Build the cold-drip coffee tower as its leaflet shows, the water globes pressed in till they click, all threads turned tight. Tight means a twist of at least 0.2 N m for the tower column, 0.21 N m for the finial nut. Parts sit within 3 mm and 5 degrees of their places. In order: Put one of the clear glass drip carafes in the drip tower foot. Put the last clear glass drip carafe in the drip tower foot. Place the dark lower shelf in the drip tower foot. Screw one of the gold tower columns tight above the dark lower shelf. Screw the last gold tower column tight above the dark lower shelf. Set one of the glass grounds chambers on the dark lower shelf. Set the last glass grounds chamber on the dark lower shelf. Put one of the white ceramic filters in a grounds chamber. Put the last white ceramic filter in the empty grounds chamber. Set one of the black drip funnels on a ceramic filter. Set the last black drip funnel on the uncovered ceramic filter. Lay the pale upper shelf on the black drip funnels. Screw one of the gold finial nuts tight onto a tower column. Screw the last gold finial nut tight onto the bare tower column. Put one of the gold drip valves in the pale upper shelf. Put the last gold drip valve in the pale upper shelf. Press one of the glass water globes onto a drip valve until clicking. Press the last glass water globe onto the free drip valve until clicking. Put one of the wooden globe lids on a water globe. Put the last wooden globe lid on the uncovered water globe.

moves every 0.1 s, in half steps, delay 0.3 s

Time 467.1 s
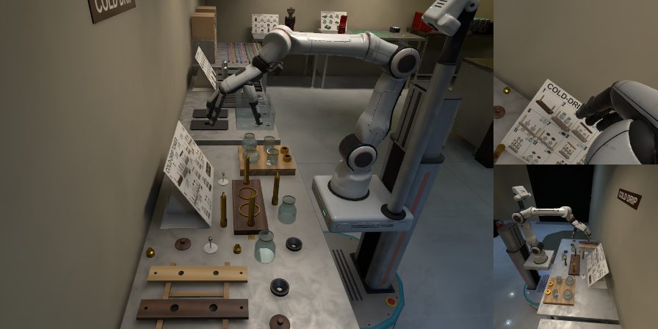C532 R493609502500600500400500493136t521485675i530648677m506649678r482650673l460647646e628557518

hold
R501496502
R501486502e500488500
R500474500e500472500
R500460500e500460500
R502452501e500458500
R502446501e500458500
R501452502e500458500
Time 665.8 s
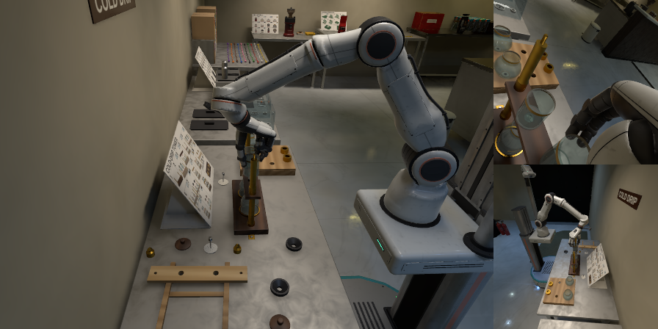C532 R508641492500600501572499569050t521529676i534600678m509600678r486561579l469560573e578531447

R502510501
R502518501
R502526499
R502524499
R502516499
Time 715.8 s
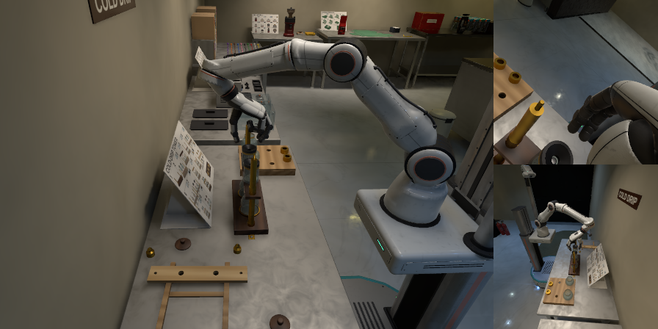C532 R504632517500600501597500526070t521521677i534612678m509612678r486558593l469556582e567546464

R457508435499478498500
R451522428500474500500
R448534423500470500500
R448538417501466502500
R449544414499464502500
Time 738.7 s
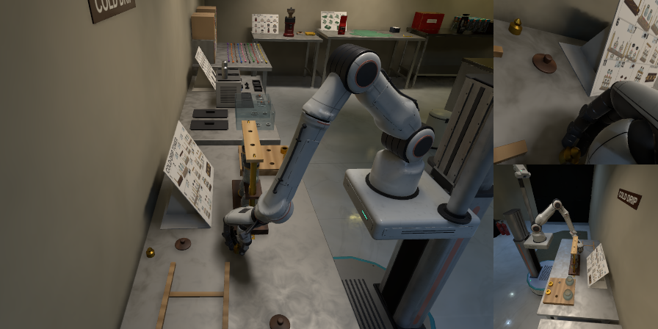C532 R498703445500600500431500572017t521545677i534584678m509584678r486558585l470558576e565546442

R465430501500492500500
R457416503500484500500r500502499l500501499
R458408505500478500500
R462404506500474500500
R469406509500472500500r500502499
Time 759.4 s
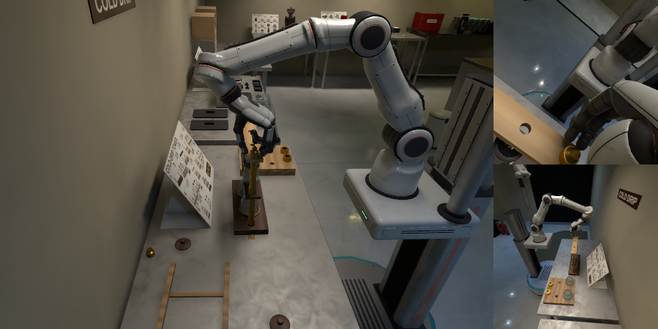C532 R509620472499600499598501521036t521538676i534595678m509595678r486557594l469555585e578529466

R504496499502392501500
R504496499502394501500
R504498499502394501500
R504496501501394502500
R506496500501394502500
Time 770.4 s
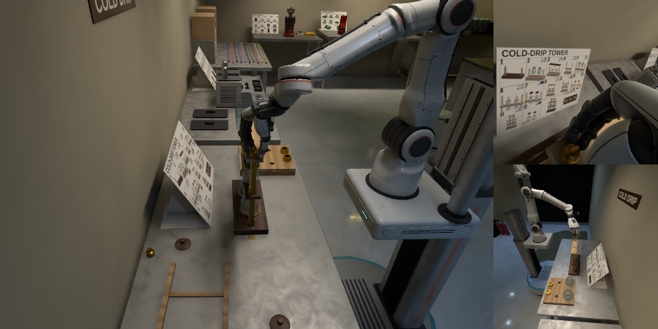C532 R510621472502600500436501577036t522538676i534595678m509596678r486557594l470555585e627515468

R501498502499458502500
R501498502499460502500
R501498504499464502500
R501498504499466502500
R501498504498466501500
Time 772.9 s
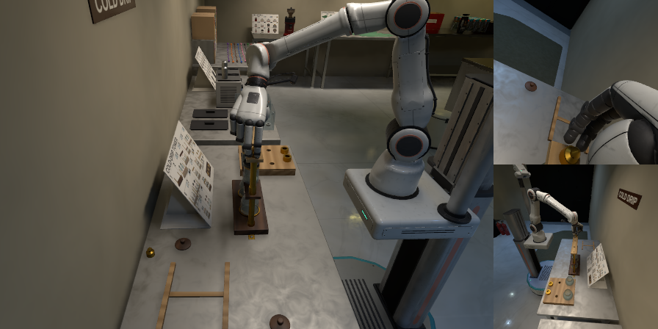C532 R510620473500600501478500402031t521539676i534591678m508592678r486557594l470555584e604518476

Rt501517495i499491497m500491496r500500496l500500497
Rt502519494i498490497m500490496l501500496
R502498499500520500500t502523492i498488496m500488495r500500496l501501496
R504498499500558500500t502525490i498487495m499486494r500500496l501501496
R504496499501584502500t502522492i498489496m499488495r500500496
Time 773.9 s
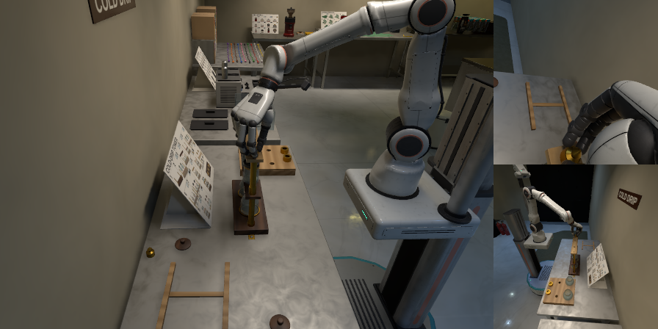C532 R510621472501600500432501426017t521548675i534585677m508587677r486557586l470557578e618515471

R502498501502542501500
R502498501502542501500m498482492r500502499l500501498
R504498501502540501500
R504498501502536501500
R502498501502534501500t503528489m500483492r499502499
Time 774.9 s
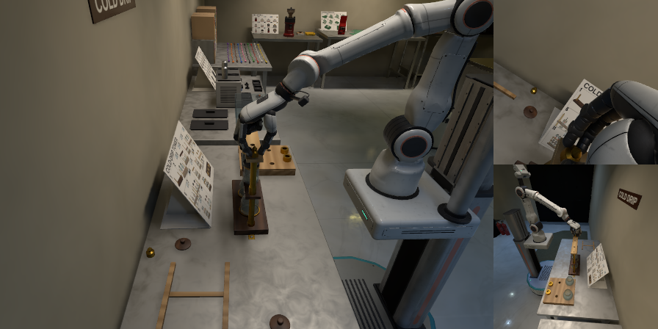C532 R510621472500600499400500505016t522549675i533586678m509588678r485561580l469559572e638516467

R504500501502542499500
R502500501502544499500
R503498503502542499500
R503498503502548499500
R502500501501568498500
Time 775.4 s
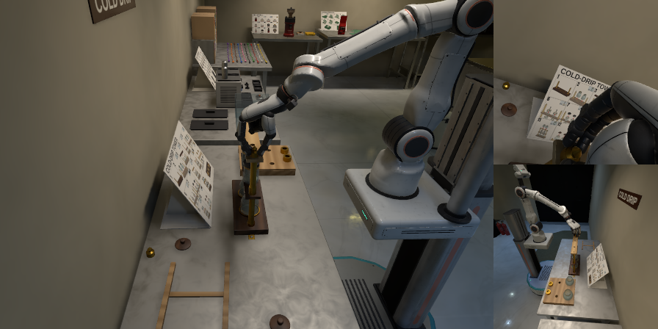C532 R510621471500600499407500537016t522550675i533586678m509588678r485561579l469559572e638516469

R502500501501586498500
R502500501501596498500
R502498501501604498500
R501498504501604498500
R503500503499604496500
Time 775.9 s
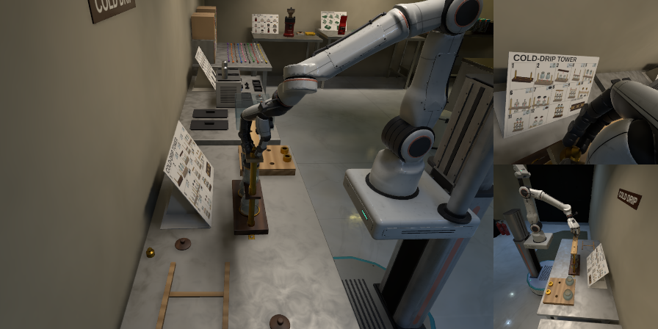C532 R510621471499600499442500582016t523549675i533586678m509588678r485561579l469559572e626515468

R503500503499604496500
R503500503499606496500
R503500503499606496500
R505500503498604499500t501528489
R505500503498604499500
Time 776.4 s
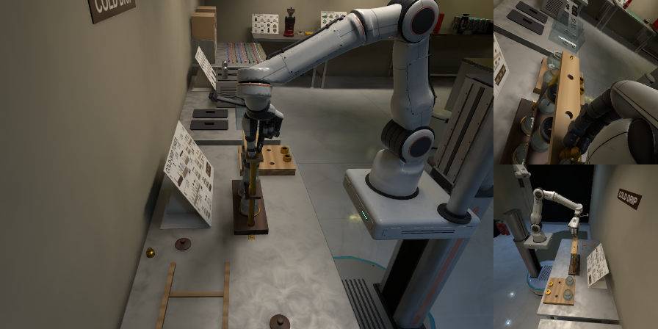C532 R509621472499600500536500593016t523549675i533586678m509587677r485561579l469559572e597520461

R505500503496604499500
R505500503496604499500
R504498501496604499500
R504498501496602501500
R506498500496598501500t501524491i498488495m499486494
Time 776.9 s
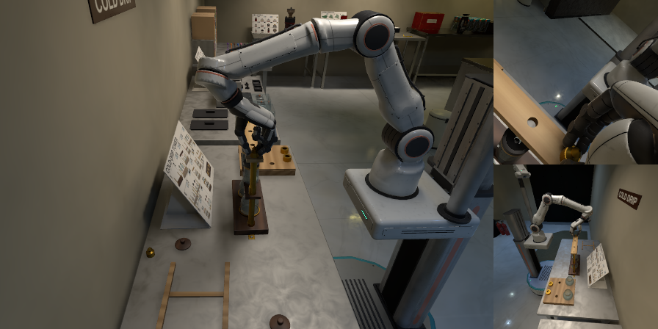C532 R509621473499600501598500520016t522549675i533585678m509587677r485561579l469559572e578530466

R504498499496566501500t500510497i499495498m500494498
R504498499497526503500t501500500i500501500m500501500
Rt501499500i500502500m500501500
Rt500499500i500502500m500502500
Rt500499500i500502500m500502500
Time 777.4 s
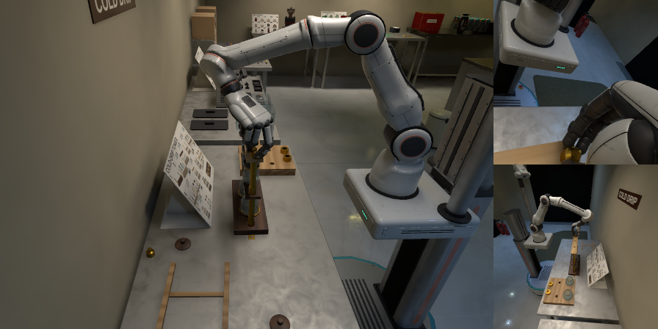C532 R510621473501600501578499438017t521548675i533585677m509587677r485561579l469559572e578530475

Rt499496500i500505501m500504500r500500501l500500501
Rt499493500i500507500m500505500r500499502l500499502
Rt499492500i500506500r500497509l501497507
Rt499496500r500498506l502495507
Rm500501500r501496506l501498507
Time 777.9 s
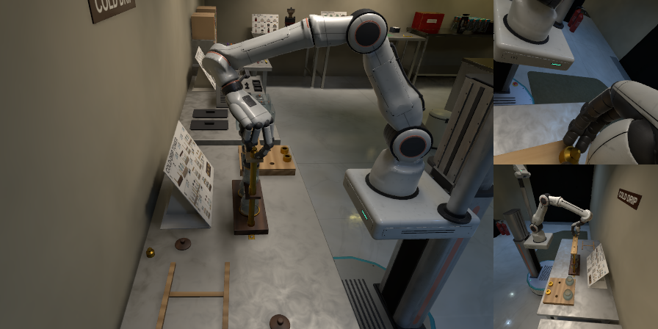C532 R510621473500600500577500437024t522544676i533589678m509591678r485561580l469559572e579529475

Rr501498505l500500504
Rl500501504
Rt500500501r500500503
Rr499501502l501500502
R502498501500498500500i500501500m500501500r499501502l501500502
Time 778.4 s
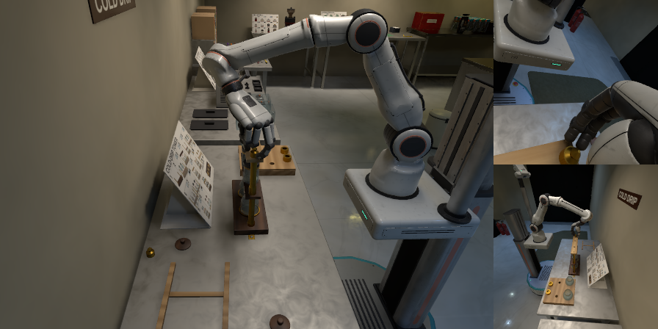C532 R509621473500600500578500437035t521538676i534594678m509595678r486556589l469556581e579529475

R502498499500466500500
R502498499500426500500
R499500496502404499500r500500501
R499500496502396499500
R501500496504394499500
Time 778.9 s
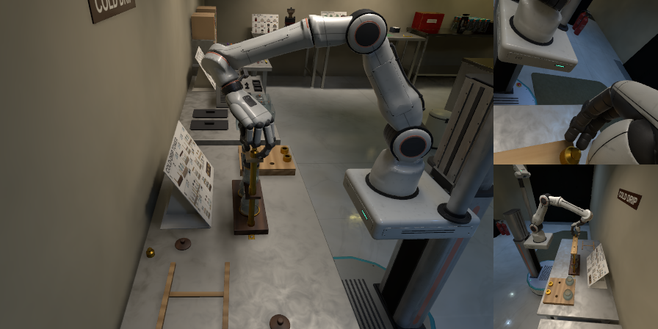C532 R510621473499600499583500445036t521538677i534595678m509596678r486557593l470556585e578530475

R503498497504392499500
R503498497504394499500
R504498499504394499500
R504498499504394499500
R504498499502394501500
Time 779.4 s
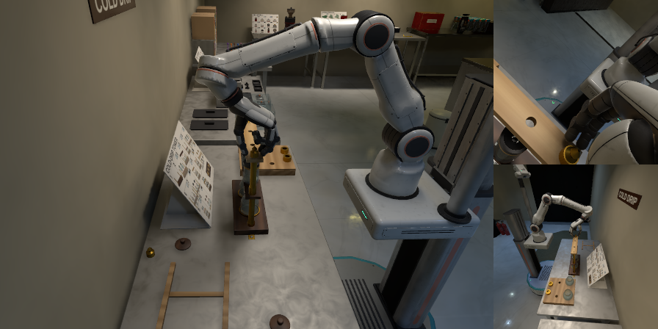C532 R509621472499600498593501536037t521538677i534595678m509596678r486557594l470556585e580529464

R504496499502394501500
R506496498502394501500
R506498498502394501500
R506498500501396502500
R506496500501396502500
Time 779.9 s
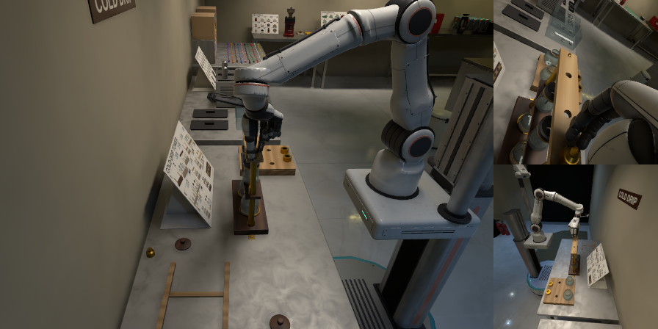C532 R510621472501600499520501598037t521538677i534595678m509596678r486557594l470556585e601519462

R506496500499402502500
R504498501499416502500
R502498501499438504500
R502496501499452504500
R502496501499458502500
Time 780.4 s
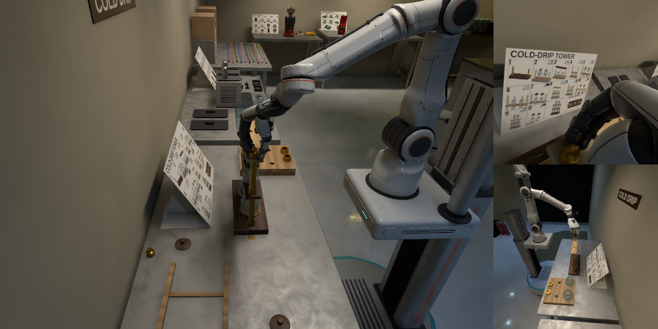C532 R510621472502600500430501572037t521538677i534595678m509596678r486557594l470556585e629515468

R502498501499458502500
R502498501499460502500
R503498503499464502500
R501498504498466501500
R499500502498466501500
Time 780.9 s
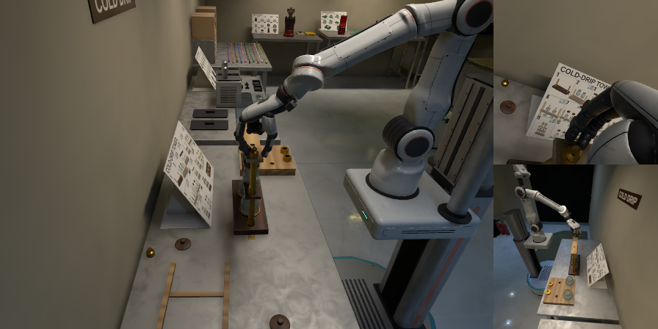C532 R511621471501600501405501530037t521538677i534595678m509596678r486557594l470556585e638516468

R499500502498468501500
R501500502498468501500
R502498501498466501500
R501498502498462501500
R501498502498460501500
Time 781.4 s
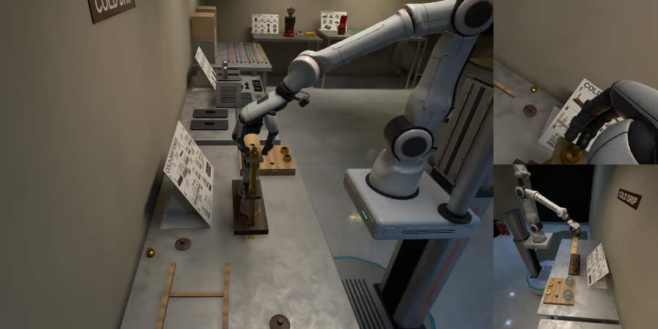C532 R511621472501600501400501498037t521538677i534595678m509596678r486557594l470556585e637515467

R501500502498458501500
R501500502498458501500
R499500502498454499500
R499500502498442499500
R499500502499432498500
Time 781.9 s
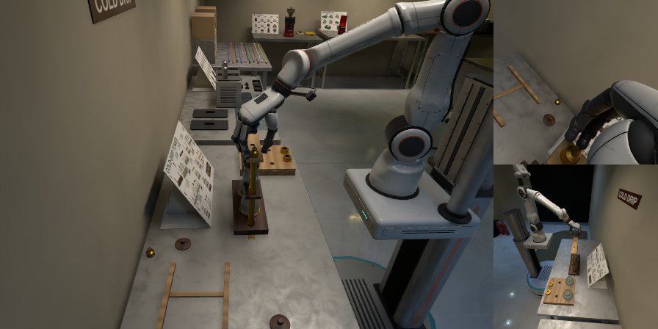C532 R511621472500600501407500462037t521538677i534595678m509596678r486557594l470556585e632515467

R501500502499422498500t500502499i500501500
R501500502499410498500t501506499i500499500m500498500r500500499l500500499
R499502504497418497500t500501500i500498500r500501500
R499502502496456495500t500505499i500499500r500500499
R501500502499486496500t500499500i500501500r500500501l501499500
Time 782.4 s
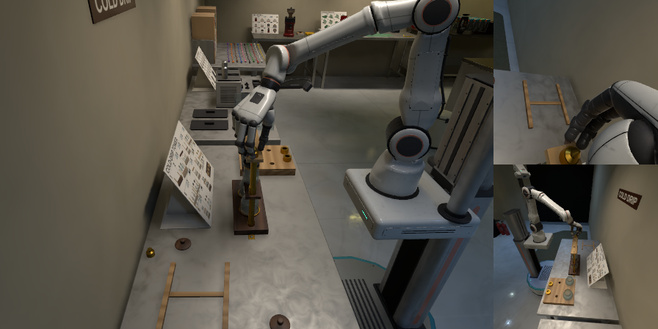C532 R511620472499600502443501418036t521538677i534596678m509596678r486557594l470556585e616516472

Rt500503500i500497500m500496500
hold
Rm500496500
R502500499t500503500i500497500m500496500
Ri500497500m500496500
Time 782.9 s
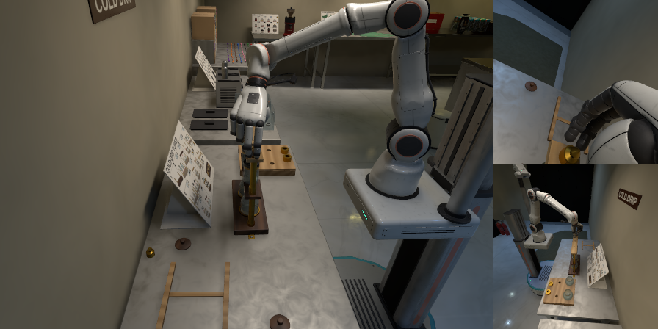C532 R510621473499600500479500402031t522542676i534595678m509593678r486557594l470555585e604518476

Ri500497500m500501500
Rt500499500i500501500m500499499
Rt500506498i500499499m500496498r500501497l500501498
R502498501500504500500t501510497i499497499m500493498r500500496l501500496
R504498499500534500500t501514496i499494498m499492497r500500496l501501496
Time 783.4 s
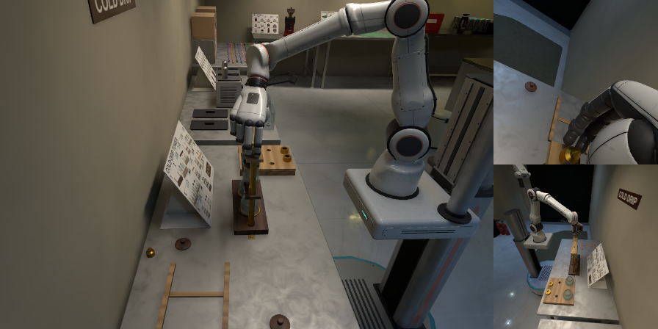C532 R510621473500600500479500402022t522545676i533589678m509590678r486557594l470555585e603518476

R504498499500574500500i499495499m499492497r500500496l501501496
R506498498501588502500t501516495i499494499m499491497r500500496l501501496
R506498498501584502500t502520494i499492498m500490496r500500496
R504498499501576502500t502523492i499490497m500487495r500501496l500501497
R503498497501562504500t503526490i498488496m500486494r500501496l500501497
R503498497501550504500t503529488i498487495m499484493r500501496l500501497
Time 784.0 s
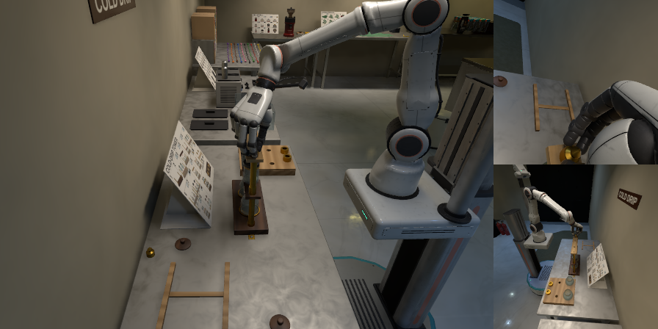C532 R510621472501600500439501421017t522549675i533587677m508587677r486557588l470557579e615516472

R503498497501544502500r499501496l500501497
R503498497501542502500t503528489
R502498499502542501500r499502498l500501498
R502498499502538501500
R501498498502534501500
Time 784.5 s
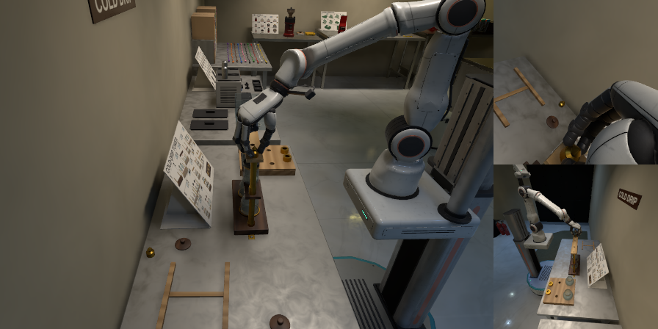C532 R511621472501600500406501466015t522550675i534586677m508587677r486558582l470558574e631515467

R502498499501534502500i497486495r500502499
R502498499500534500500
R502498499500532500500
R502498499502532499500
R502498499502536499500
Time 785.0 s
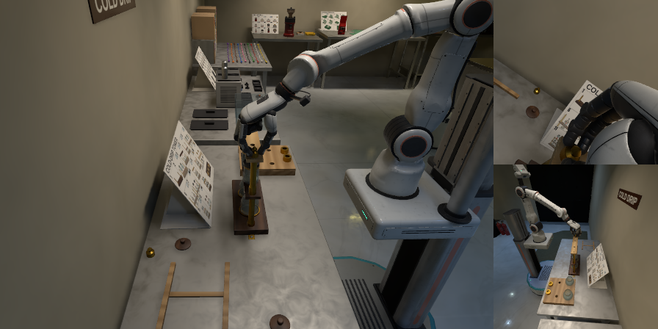C532 R511621472500600500400500501015t522551675i534587677m508587677r486560580l469559572e638516467

R502498499502540499500
R502498499500542500500
R500498500500542500500
R501498502502542499500
R501498502502556499500
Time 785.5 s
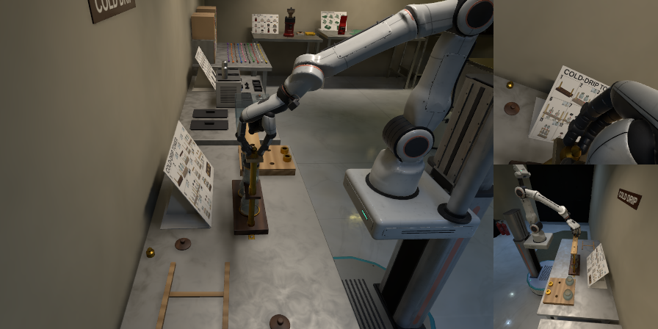C532 R511621472501600500406501533015t522551675i533587677m508587677r486561580l469559572e638516468

R501498502502576499500
R501498502502590499500
R499498502499598498500
R499500502499602498500
R499500502499606496500
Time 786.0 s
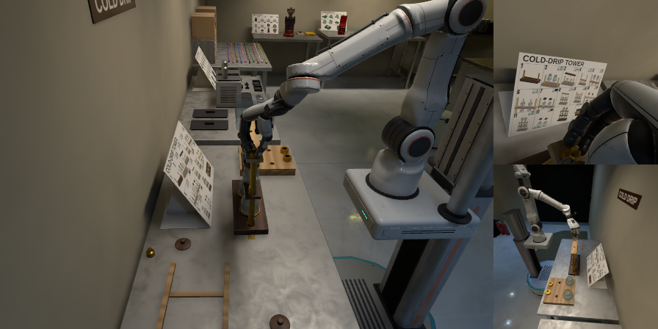C532 R510621471500600500434500575015t523551675i534587677m508586677r486561580l469559572e629515469

R499500504499606496500t500528489
R501500504499604496500
R502500506499604498500
R504500505498604499500
R504500505496606499500
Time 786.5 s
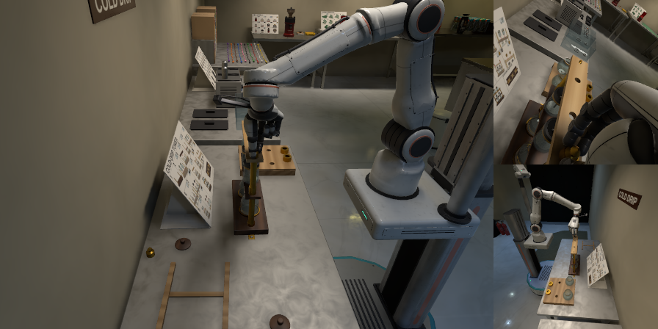C532 R509621472499600500525500597015t523550675i533586677m507586677r486561580l469559572e600519462

R504500505496606499500
R505500505496606499500
R505500505496604499500
R505500505496604499500
R507498504496604501500
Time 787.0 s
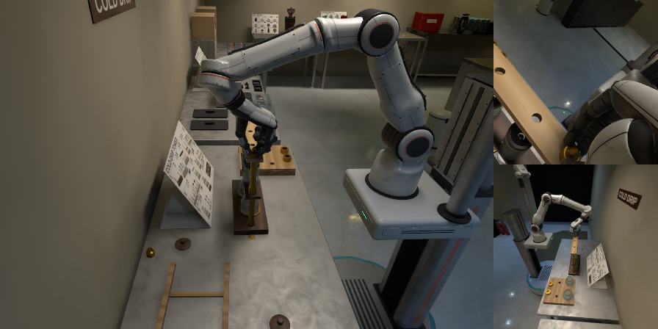C532 R509621472499600501595501532015t522550675i533586677m507586677r486561580l469559572e579529464

R507498502496588501500t500519493i498491497m501491496
R506498500494550502500t500505499i500498500m500498499
R504498501495516504500t501500500i500501500m500501500
Rt502499500i500502500m500501500
Ri500503500m500502500
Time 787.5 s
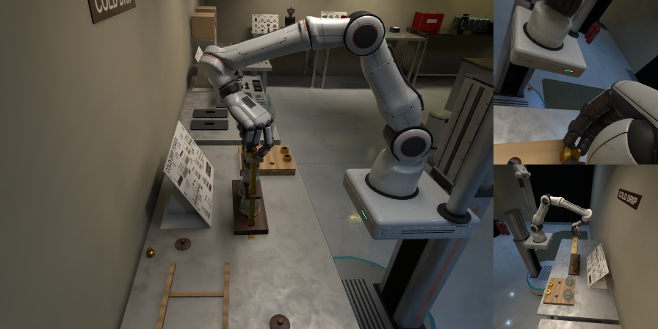C532 R509621473501600502582500442015t521549675i533585676m507586677r486561580l469559572e578530474

Rt501499499i500503500m500503500
Rt501494500i500507501m500506500r500499502l500499502
Rt501492501i500507501m501506501r500496505l501496504
Rt500492501i500505501r500497508l501497507
Rt499496501r500499505l501499505
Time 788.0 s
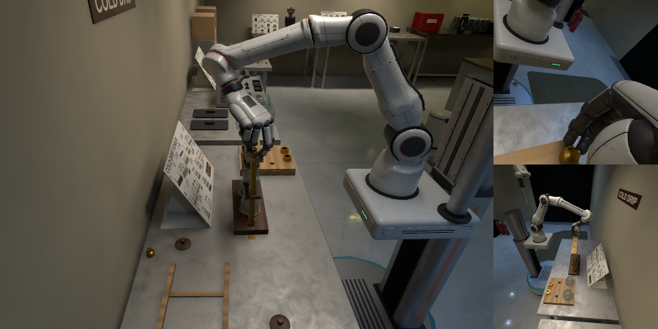C532 R509621473500600500577500436022t521546676i533588677m507589677r486561580l469559572e579529475

Rt499499500r500500503l501500503
Rr500500503l500500502
Rl500500502
Rr500500503l500500502
Rr500500503l501500502
